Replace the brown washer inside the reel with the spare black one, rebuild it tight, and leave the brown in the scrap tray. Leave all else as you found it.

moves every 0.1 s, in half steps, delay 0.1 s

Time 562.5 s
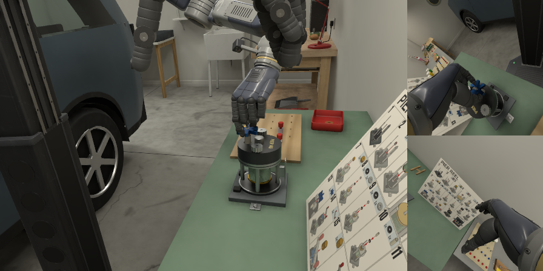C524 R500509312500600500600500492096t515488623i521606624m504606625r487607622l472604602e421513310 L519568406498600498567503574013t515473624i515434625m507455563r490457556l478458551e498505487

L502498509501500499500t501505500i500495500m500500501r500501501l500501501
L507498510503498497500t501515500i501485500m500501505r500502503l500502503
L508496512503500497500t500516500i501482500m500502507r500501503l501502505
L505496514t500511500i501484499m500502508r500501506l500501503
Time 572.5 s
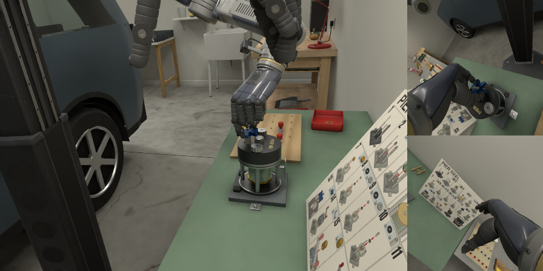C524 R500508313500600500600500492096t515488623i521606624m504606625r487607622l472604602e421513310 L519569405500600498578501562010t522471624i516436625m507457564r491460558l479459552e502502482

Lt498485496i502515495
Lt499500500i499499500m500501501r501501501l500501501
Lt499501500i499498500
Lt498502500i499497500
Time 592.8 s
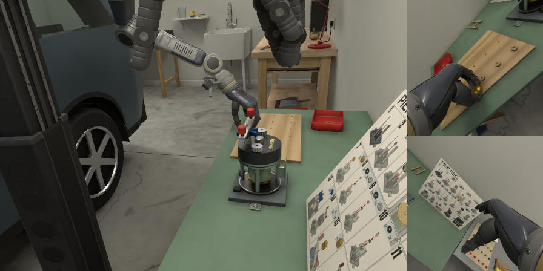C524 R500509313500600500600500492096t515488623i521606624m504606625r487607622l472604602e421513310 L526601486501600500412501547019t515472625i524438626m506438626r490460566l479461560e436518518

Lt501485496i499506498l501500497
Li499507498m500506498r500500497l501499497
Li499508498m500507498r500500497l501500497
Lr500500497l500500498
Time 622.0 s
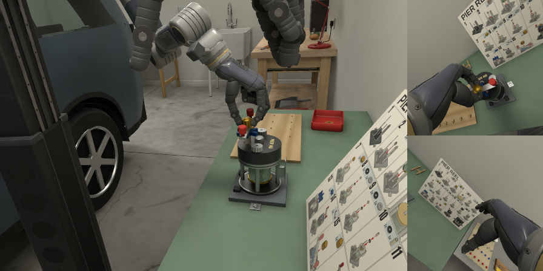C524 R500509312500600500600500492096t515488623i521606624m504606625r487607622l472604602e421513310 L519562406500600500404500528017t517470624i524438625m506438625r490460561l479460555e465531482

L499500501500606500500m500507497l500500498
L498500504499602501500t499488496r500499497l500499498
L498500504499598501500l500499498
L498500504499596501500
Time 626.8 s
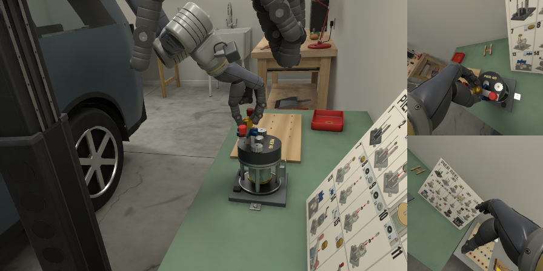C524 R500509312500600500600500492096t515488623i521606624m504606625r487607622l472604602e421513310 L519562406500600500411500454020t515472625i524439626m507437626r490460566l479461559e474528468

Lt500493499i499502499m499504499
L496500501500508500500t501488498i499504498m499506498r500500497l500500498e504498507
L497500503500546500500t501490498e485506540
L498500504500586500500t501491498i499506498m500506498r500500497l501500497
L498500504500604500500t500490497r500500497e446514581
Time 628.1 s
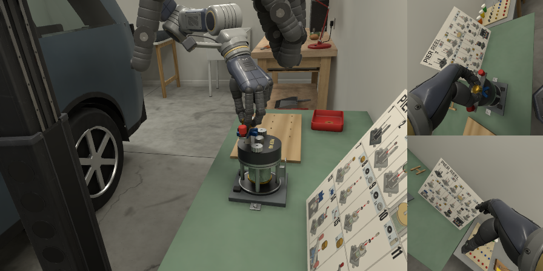C524 R500509312500600500600500492096t515488623i521606624m504606625r487607622l472604602e421513310 L518562406500600501466499594016t515470624i524440626m507438625r490459557l479460552e482514503

L501500504499596501500
L503500503500602500500
L503500503500606500500r500499499l500499499
L501500501500610500500e561462407
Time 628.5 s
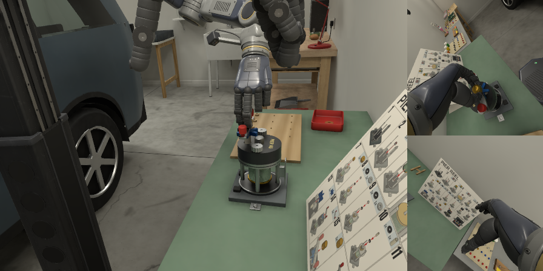C524 R500509312500600500600500492096t515488623i521606624m504606625r487607622l472604602e421513310 L518562406501600500536499593016t515470624i524440626m507438625r490458557l478459552e495504497

L501500501501612501500
L501498501501604501500
L500498500500564500500
L500498500500524500500
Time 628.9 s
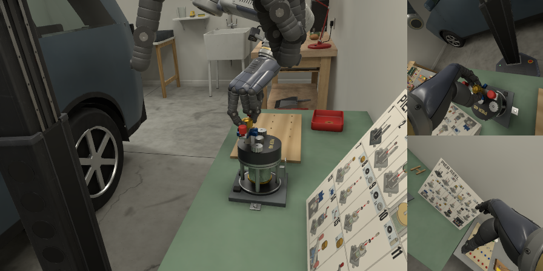C524 R500509312500600500600500492096t515488623i521606624m504606625r487607622l472604602e421513310 L519562406500600500592500539016t515470624i524440626m507438625r490458556l478458551e506496476

L500498500
hold
Lt499490498i499505498m500506498
L500494500500498500500t500497499i500502499m500502499
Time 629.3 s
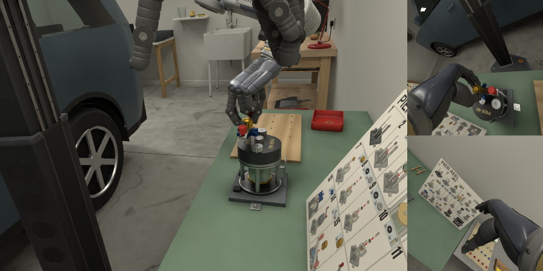C524 R500509313500600500600500492096t515488623i521606624m504606625r487607622l472604602e421513310 L519562406500600500596500529016t516470624i524440626m507438625r490458556l478458551e507495473

L500492500500488500500t500501500i500499500m500499500e502494511
L500492500500450500500t500502500i500498500m500498500e490508549
L499494501501412499500t500503500i499497500m500497500e470526586
L498498504500394500500t500504500i499497500m500496500
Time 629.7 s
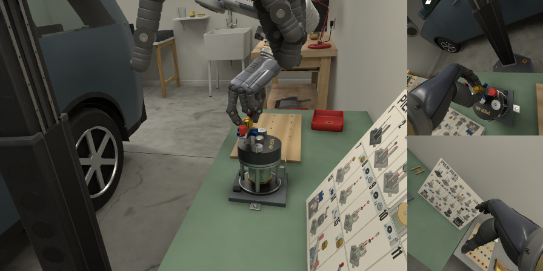C524 R500509312500600500600500492096t515488623i521606624m504606625r487607622l472604602e421513310 L519562406500600500590500544020t516472624i525437626m507436626r490458556l478458551e506496478

L497498503499392499500t500503500i499494499r500500503l501502503e444536594
L497498503499396499500t500501500r500501504l501503504
L496498501500402500500i500497500m499499499r500502507l500501504
L496498498499406501500r500500504l500501502e455520543
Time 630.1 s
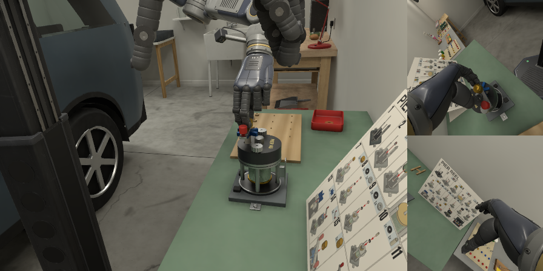C524 R500509313500600500600500492096t515488623i521606624m504606625r487607622l472604602e421513310 L519562407501600501532499595028t516475624i524432625m507432626r490458558l479460553e495503498

L496498498499410501500t499500500i500501500r500500504l500500502
L497500500500410500500r500500502
L499500501500408500500r500500502l500500502
L499498501500404500500r500500502
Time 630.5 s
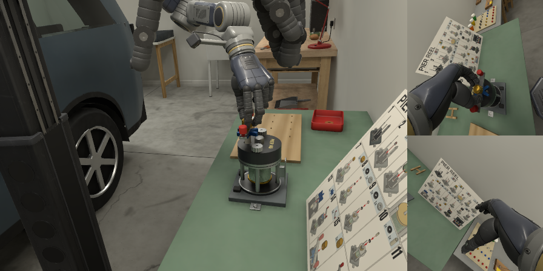C524 R500509312500600500600500492096t515488623i521606624m504606625r487607622l472604602e421513310 L519562406499600500465499594028t515475624i524431625m506432625r490459564l478460556e485510504

L501498501501398499500l500500502
L501500501501392499500r500501501
L500502503503392500500r500501501l501500501e469548406
L497504506503392500500l501500501
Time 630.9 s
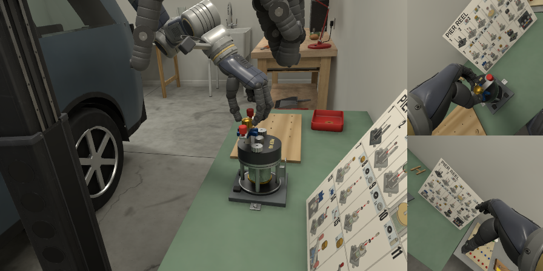C524 R500509312500600500600500492096t515488623i521606624m504606625r487607622l472604602e421513310 L519561405500600499410500544028t515475624i524432625m506432625r490459566l478460558e470527491

L497504506503392500500e534500410
L497504506503394500500l500501501
L498500504503426500500
L496500501503470500500
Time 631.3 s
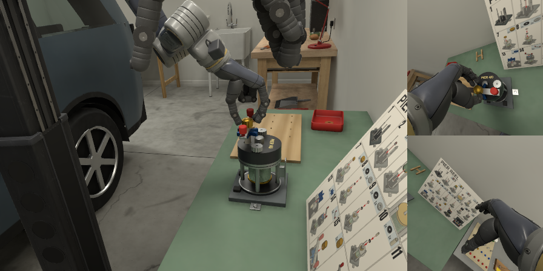C524 R500509312500600500600500492096t515488623i521606624m504606625r487607622l472604602e421513310 L519561406500600499406500466028t515475624i524432625m506432625r490460566l479461559e474528472

hold
L496498504500500500500
Lt500498500i500502500m500502500
L499502501t500495500i500504500m500504500
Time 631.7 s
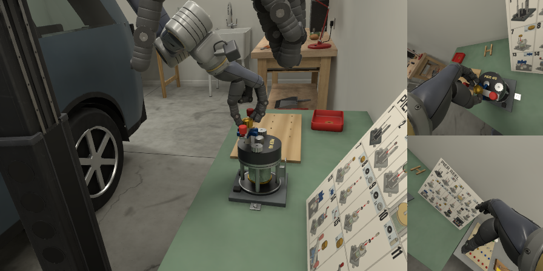C524 R500509312500600500600500492096t515488623i521606624m504606625r487607622l472604602e421513310 L519561406500600500411500454028t515475624i524432625m506432625r490460566l478461560e476528468

L499506501i500504500
L499506501t500496500i500504500m500504500
Lt500501500i500504500m500504500
Li500504500m500499500
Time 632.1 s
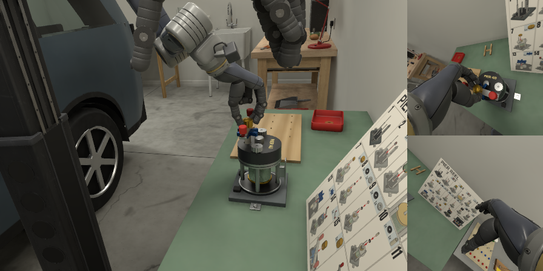C524 R500509312500600500600500492096t515488623i521606624m504606625r487607622l472604602e421513310 L519562406500600500411500454020t515471624i524436625m506436625r490460566l478461560e475528468

Li500504500
Lt500498500i500501500m500501500
L497500503500502500500t501492498i499502499m500504499r500500498l501499499
L497500503500536500500r500500497l501500497
L497500503500576500500i499503499m500504499e468512566
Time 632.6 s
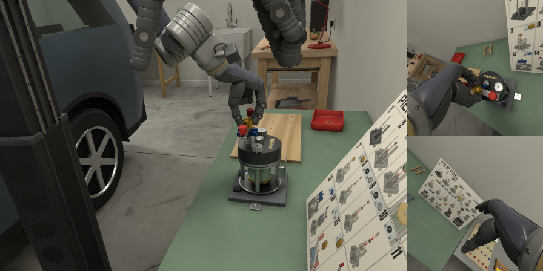C524 R500509312500600500600500492096t515488623i521606624m504606625r487607622l472604602e421513310 L519562406500600500411500454019t515471624i524438625m506437625r490460566l479461560e475528468

L498498504500598500500t500493499i500504499r500500497l501500497
L498498504500602500500t499492498i500505498m500505498r500500497e463502582
L497498503500604500500t498490497r500500497l501500498e489484583
L499498501500604500500t498489497i499506498m500506498r500500497l500500498
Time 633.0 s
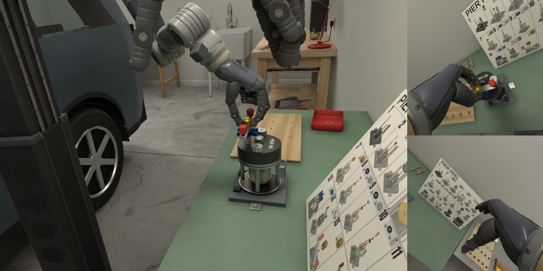C524 R500509312500600500600500492096t515488623i521606624m504606625r487607622l472604602e421513310 L519562406500600501402500518017t517470624i524439625m506437625r490460562l479461556e467530484

L500498503497602500500t498488496l500500498e552442585
L498500504499600501500m500507497r500499497l500500498
L498500504499596501500l500499498
L500500503499592501500
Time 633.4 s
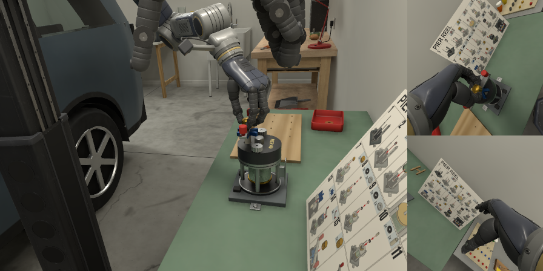C524 R500509312500600500600500492096t515488623i521606624m504606625r487607622l472604602e421513310 L518563406500600501442499582016t516469624i524439625m506437625r490460559l479461554e477518501

L501500504500590500500
L500498503500590500500t499488497r499499499l500499499
L501498501499592501500
L501498501499596501500
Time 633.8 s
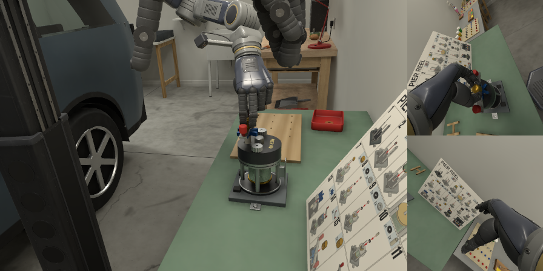C524 R500509312500600500600500492096t515488623i521606624m504606625r487607622l472604602e421513310 L518563406501600501507499600016t516469624i524439625m506437625r490459557l479460552e492504502

L500498500499592501500r500499499l500499499
L501498499499558501500
hold
L499496499
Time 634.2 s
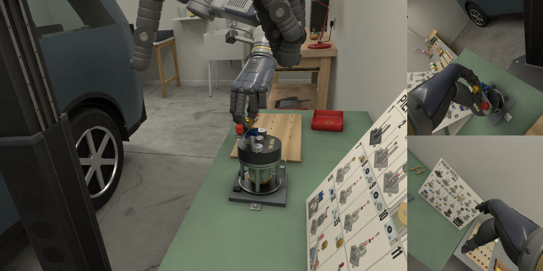C524 R500509312500600500600500492096t515488623i521606624m504606625r487607622l472604602e421513310 L519563406500600500562501579016t516469624i524439625m506438625r490458556l478458551e500500491

hold
Lt498492498i499504499m500505499r500499500
L500494500501498499500t499497500i500501500m500501500r500499500
L500490500501486499500t500501500i500499500m500499500r500501500
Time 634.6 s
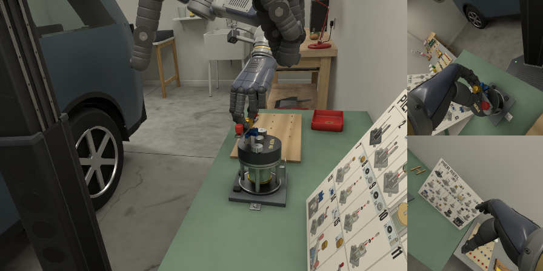C524 R500509313500600500600500492096t515488623i521606624m504606625r487607622l472604602e421513310 L519563406500600500562501578016t516470624i524439625m506438625r490458556l478458551e500500490

L500492500500450500500t500502500i500498500m500498500r500501500e480506540
L499496501500416500500t500503499i500497499m500497499e462514562
L496498504500408500500i500497500m500497500
L496498504500412500500t500502500
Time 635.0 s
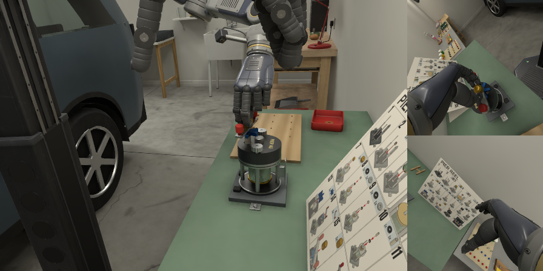C524 R500509312500600500600500492096t515488623i521606624m504606625r487607622l472604602e421513310 L519562406500600501532499595022t516472624i524436625m506435625r490458556l478458551e496502498

L496498501500414500500i500498500m500498500r500500502l500501501
L496498498500414500500i500498500r500500504l500502504
L499500499500414500500t499500500r500501503l500501503
L500500500500408500500t499500500i499498500r500501506l501501505
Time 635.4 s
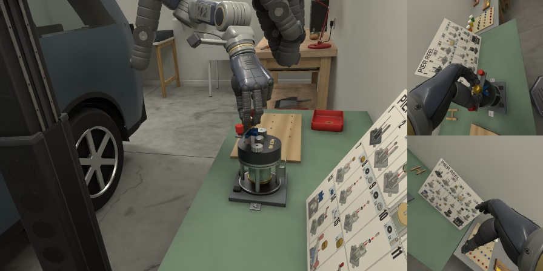C524 R500509313500600500600500492096t515488623i521606624m504606625r487607622l472604602e421513310 L518561406500600501468499595026t516474624i524434625m506433625r490459558l478459552e487507505

L501498501499402499500
L500498503501398499500r500500504l500500503
L498500504503396500500r500500502l500500502
L498502504503396500500r500500502l500500502e486534407
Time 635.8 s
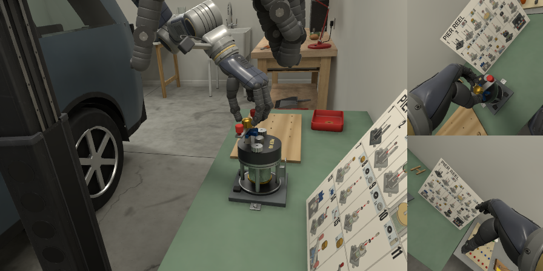C524 R500509312500600500600500492096t515488623i521606624m504606625r487607622l472604602e421513310 L519561406500600499414500551028t515474624i523432625m506432625r490460564l478460557e473524494

L498504504503396500500
L498504504503396500500e537494410
L496502504503410500500l501501501
L497500503501448499500
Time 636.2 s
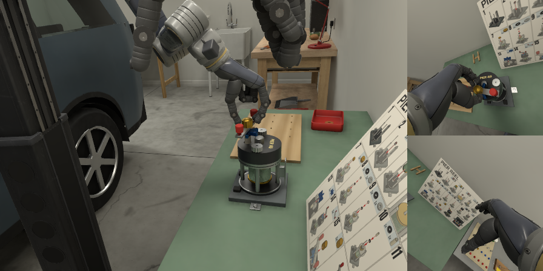C524 R500509312500600500600500492096t515488623i521606624m504606625r487607622l472604602e421513310 L519561406500600499403500476028t515475624i523432625m506432625r490460566l478460559e474528474

hold
hold
L496498504501500501500
L497498503
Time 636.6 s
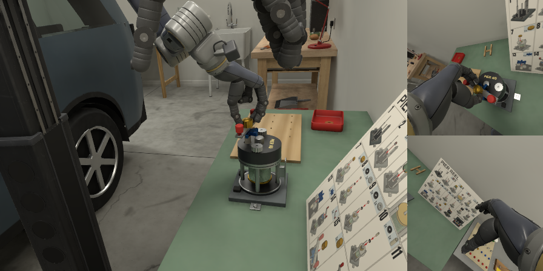C524 R500509312500600500600500492096t515488623i521606624m504606625r487607622l472604602e421513310 L519561406501600500411500454028t515474624i523432625m506432625r490460566l479461560e476527468

L499500501500500500500
Lt500495500i500503500m500504500
L499504501
L500506503i500503500m500504500
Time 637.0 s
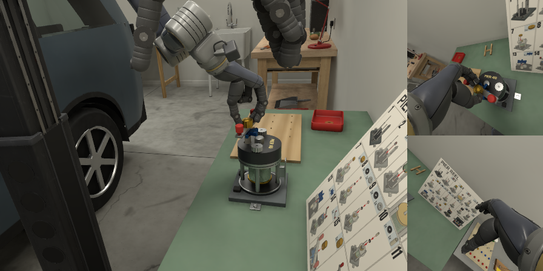C524 R500509312500600500600500492096t515488623i521606624m504606625r487607622l472604602e421513310 L519561406500600500411500454026t515474624i523432625m506433625r490460566l479461560e476527468

Lt500499500i500503500m500504500
Lt500501500i500503500m500499500
Li500503500
Li500504500
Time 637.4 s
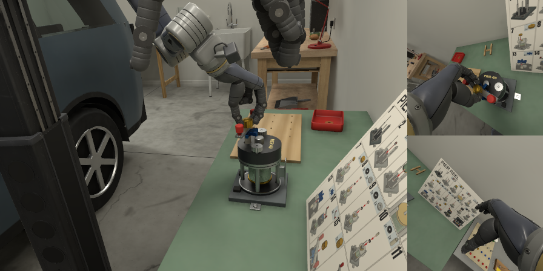C524 R500509312500600500600500492096t515488623i521606624m504606625r487607622l472604602e421513310 L519562406500600500411500454021t515472624i523436625m506436625r490460566l479461560e476527468

Lt501493498i500502499m500504499
L497500503500508500500t501484496i499505499m500508498r500500497l500500498
L497500503500532500500t501486496i499504498m500507498l501500497
L497498503500554500500t501486496i499505498r500500497e479508549
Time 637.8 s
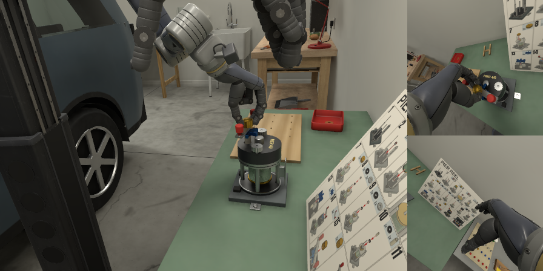C524 R500509312500600500600500492096t515488623i521606624m504606625r487607622l472604602e421513310 L519562406500600500409500459017t515470624i524438625m506437625r490460564l479461559e476527469

L497498503500564500500t501484495i499507498m500507497r500500497l501500497
L499498501499566501500t501482494i499508497m500508496r500500497e475506555
L499498501497564500500r500500497l500500498
L499498501499564499500t500482494m500509497r500500497l500500498e487494555
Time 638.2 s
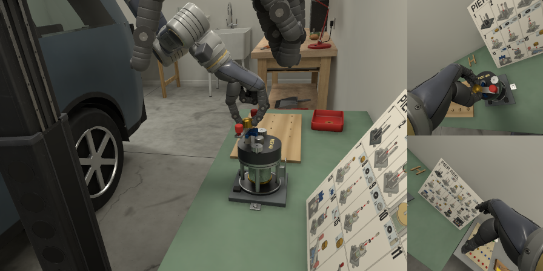C524 R500509312500600500600500492096t515488623i521606624m504606625r487607622l472604602e421513310 L519562406499600500400499505016t516469624i524438624m506438624r491460561l480461555e470529480

L499498501500564500500l500500498
L499498501500564500500
L499498501499564499500t499481494r499499498l500499498e527466557
L499498501499566499500t499482494i499507498
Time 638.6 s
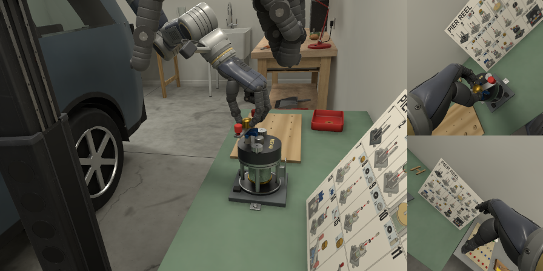C524 R500509312500600500600500492096t515488623i521606624m504606625r487607622l472604602e421513310 L519562406500600500414500551016t517469624i524439624m506438625r491460558l479461553e469527491

L499498501500566500500t498480493i499508498m499509496
L497498500500564500500t498477491i498510497m499511495r500499499l500499499
L497500500499564501500t497475490i498511496m499512494r500498499
L499500501499566501500t496475490
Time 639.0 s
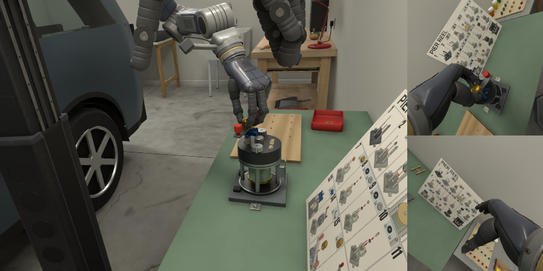C524 R500509312500600500600500492096t515488623i521606624m504606625r487607622l472604602e421513310 L519563406500600500448500585014t519468624i523439624m505439624r490459557l479460551e479516502

L500498503500566500500l500499500
L500498503500556500500t494476490m501511495
L500498500500532500500
L500498500500512500500t491476490i498512496
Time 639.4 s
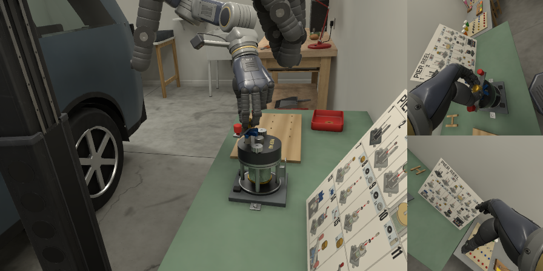C524 R500509312500600500600500492096t515488623i521606624m504606625r487607622l472604602e421513310 L519563406500600500488500599014t522467623i524438624m505439624r490457556l478458551e490504505

L499498501
Lt489476490
Lt494485495i499508498m500507497
L499496501500498500500t498496499i500502499m500502499
L499494501500496500500t500501500i500499500m500499500
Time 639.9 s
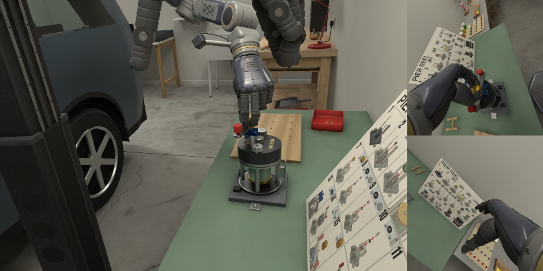C524 R500509312500600500600500492096t515488623i521606624m504606625r487607622l472604602e421513310 L519562406500600500490500599014t522468624i523438625m506439624r490457556l478458551e491504504

L499492501500496500500t500502500i500498500m500497500
L499492501500486500500t499503500i500496500m500496500
L497496503501458501500
L496500501501432501500t499502500i500499500
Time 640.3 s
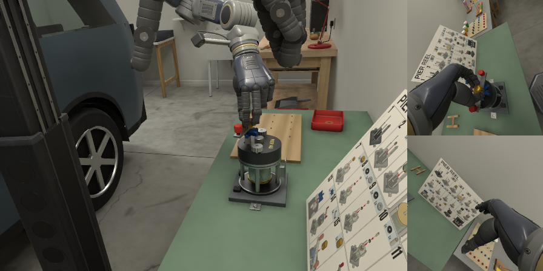C524 R500509312500600500600500492096t515488623i521606624m504606625r487607622l472604602e421513310 L519561406500600500484500599020t523471624i523436625m506436624r490457556l478458551e490504505

L494500500500416500500t498502500m500498500r500501502l500501501
L497498500499408499500t496502500i500499500l501502503
L499498501500402497500t495502501m500498501r500502506l501502505
L499498501501398499500i500498501r500501504l500500504
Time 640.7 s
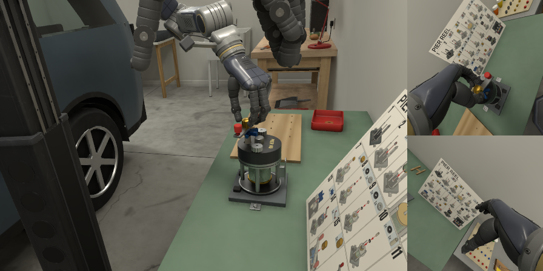C524 R500509312500600500600500492096t515488623i521606624m504606625r487607622l472604602e421513310 L519561406499600500432500573024t520473624i523434625m506434624r490458558l478460552e478517501

L499500501500398500500t497501500m500499501l500500503e473546408
L499502501501398501500r500500502
L497502503503398500500l500500502e526506406
L494502503503398500500t499500500r500500502
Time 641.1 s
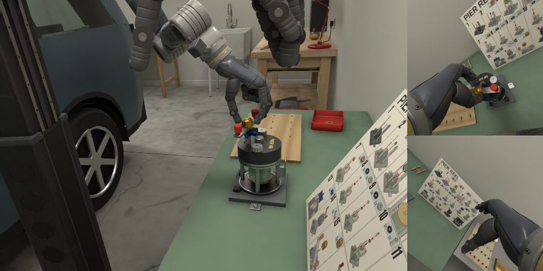C524 R500509312500600500600500492096t515488623i521606624m504606625r487607622l472604602e421513310 L519561406499600499400500506028t516475624i523432626m506432625r490459562l478460557e471528482

L496500501501424499500r500500502l500500502
L494500500501466499500i500499500r500500502l501500501
Lr500500502
Ll501501501
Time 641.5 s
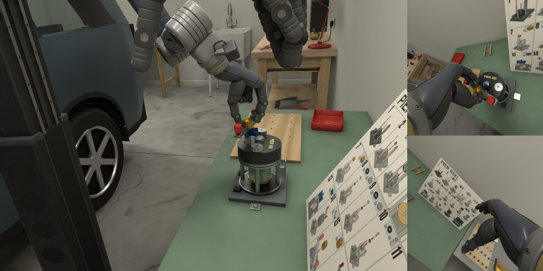C524 R500509312500600500600500492096t515488623i521606624m504606625r487607622l472604602e421513310 L519561406500600500411500454028t515475624i523432626m506432625r490459565l478460559e476527468

L498498504
hold
L499500501t500495500i500506500m500505500
L497504500
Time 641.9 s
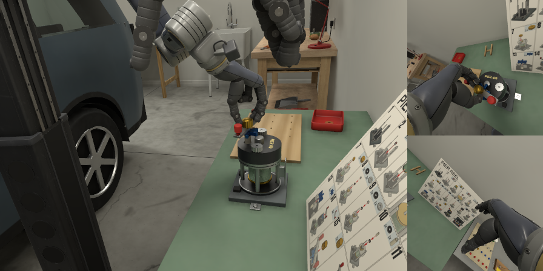C524 R500509312500600500600500492096t515488623i521606624m504606625r487607622l472604602e421513310 L519561406500600500411500454028t515475624i523431626m506432625r490460566l479461560e476527468

L499506501t500495500i500506500m500505500
L497504503t500496500i500506500
Lt500501500i500506500m500500499
Lt500498499i500502499m500502499
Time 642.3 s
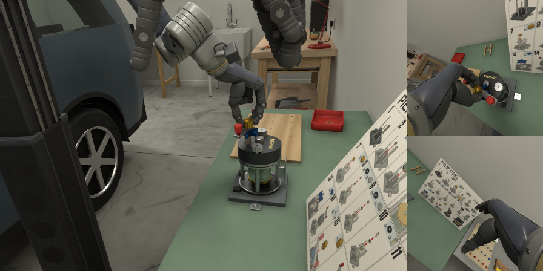C524 R500509312500600500600500492096t515488623i521606624m504606625r487607622l472604602e421513310 L519562406500600500411500454019t515471625i524438626m506436626r490460566l479461560e476527468

Lt501487496i499506497m500507497r500500499l500500498
Lt502476492i498511496m500512496r500500497
L497500503500506500500t502479493i498510496m500510496l501500497
L497500503500530500500m500510496r500500497e493502528
L498500504499552501500m499511496r500500497l501499497
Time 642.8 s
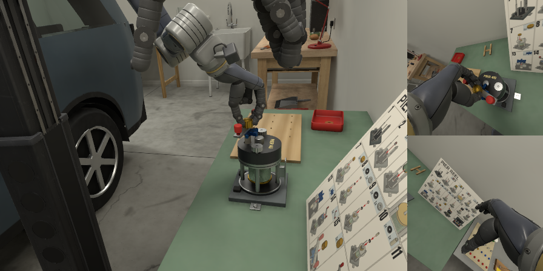C524 R500509312500600500600500492096t515488623i521606624m504606625r487607622l472604602e421513310 L519562406500600501410500456015t516469624i524440625m506437625r490460564l479461558e476528469

L498500504499562501500t500480493i498511496r500500497
L499498501499564499500t498477492i498513496r500500497l500500498e475506555
L497498500499566499500t496474490i498515495m500510496r500500497l500500498
L497500500500566500500t494473489i498516494l500500498e489492556
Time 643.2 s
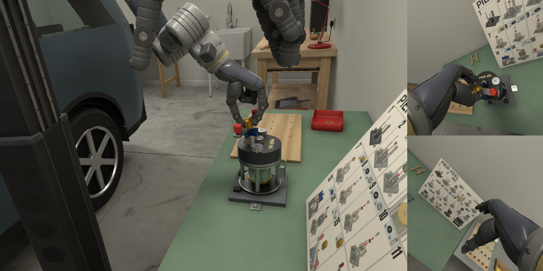C524 R500509312500600500600500492096t515488623i521606624m504606625r487607622l472604602e421513310 L519562406500600500400500503014t522468624i524439625m505440625r490460560l479461554e470529483

L499500501500566500500t492475490m501511495r500499498l500499498
L499498501500566500500i497513495
L499498501500566500500t489476490r499499498l500499499e527466557
L499498501499562501500t487476490r499499499l500499499
